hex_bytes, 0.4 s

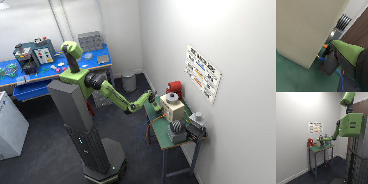R 112 1297 1188, 17 98 4, 51 -5 -86, 2, tips 18 34 106, 19 58 107, 7 45 62, -10 44 56. Base. Camera 2131, -5 65 76, 100 7 0

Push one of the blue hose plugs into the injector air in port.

800800800800800800FFF800800800800800800800800800800800800800800800
